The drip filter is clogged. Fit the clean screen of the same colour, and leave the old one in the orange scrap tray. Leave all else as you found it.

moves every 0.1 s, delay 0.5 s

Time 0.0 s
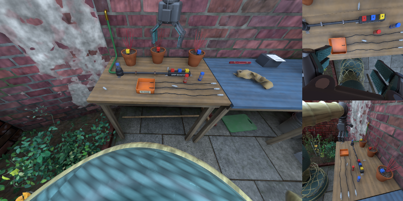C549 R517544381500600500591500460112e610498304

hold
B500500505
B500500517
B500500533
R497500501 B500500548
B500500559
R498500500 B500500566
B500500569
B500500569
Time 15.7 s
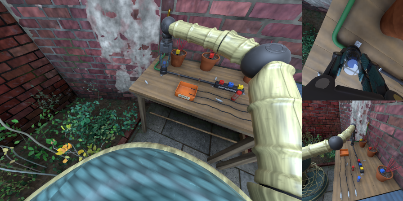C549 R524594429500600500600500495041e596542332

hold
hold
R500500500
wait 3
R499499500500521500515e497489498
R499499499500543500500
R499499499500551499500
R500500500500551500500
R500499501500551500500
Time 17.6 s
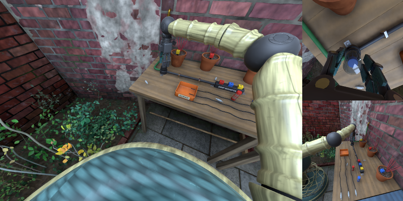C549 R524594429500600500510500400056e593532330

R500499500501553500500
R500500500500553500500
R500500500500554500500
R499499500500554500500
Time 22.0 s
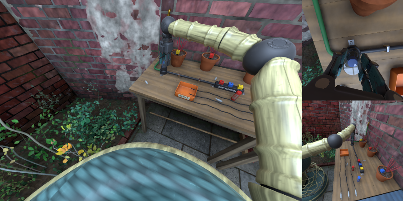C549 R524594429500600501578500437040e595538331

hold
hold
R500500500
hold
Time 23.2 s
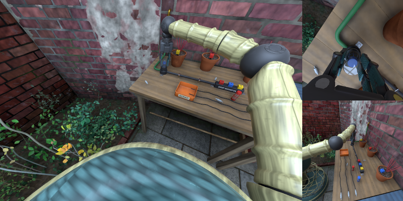C549 R524594429500600500599500487043e595539332

R499499499500552500500
R501499500500551500500
R500499500500551500500
R500500500500552500500
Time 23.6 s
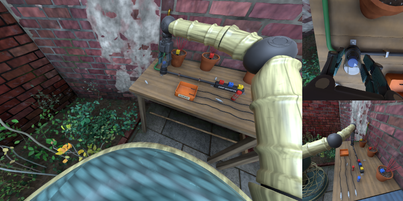C549 R524594429500600500563500422056e594535331

R500500500500553500500
R500500500500553500500
R500500499500553500500
R500499500500553500500e493484496
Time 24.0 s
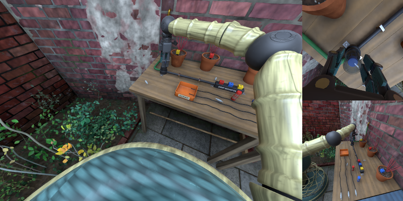C549 R524594429500600500490500400056e592531330

R500499500500554500500
R500499500500553500500
R500500500500553500500
R500500499500554500500
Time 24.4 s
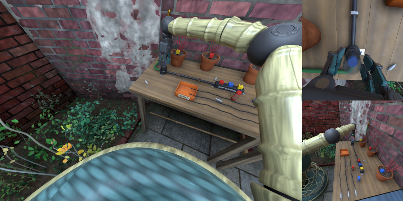C549 R524594429500600500422500437056e590526329

R499499499500553500500
R500500500500553499500
R500500500500554499500
R499500500500554500500
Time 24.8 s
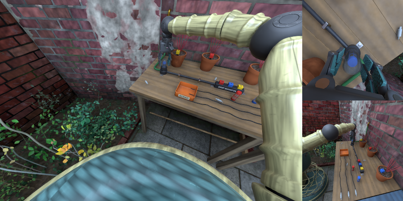C549 R524594429500600500401500513056e587520328

R500499500500554500500e485484495
R500499500500555500500
R499499500500556500500
R500500500500556500500
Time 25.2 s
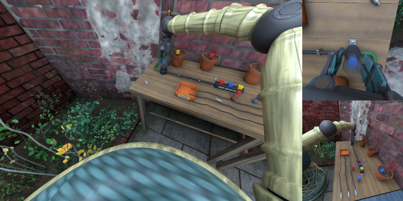C549 R524594429500600500440500580056e582514326

R501499500500544500460
R500499499500521500460
R500499499500493499460
R500500499500466500490
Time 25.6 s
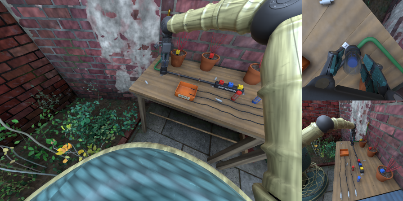C549 R524594429500600500519500598056e576508324

R500500499500450500490
R500500499500444500490
R500500500500444500500
R500500500500444500500
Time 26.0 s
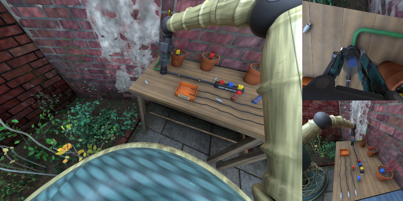C549 R524594429500600500550500587042e573505323

R500500500500445500500
R500500500499447501500
R500500500499447501500
R499500500500447500500
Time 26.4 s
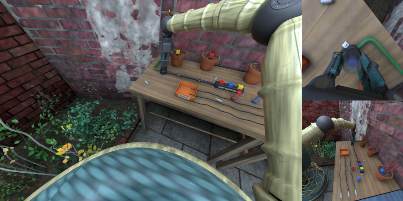C549 R524594429501600500475500597041e580511325

R499500500500447500500
R499500500500447500500
R499500500500446500500
R499500500500446500500
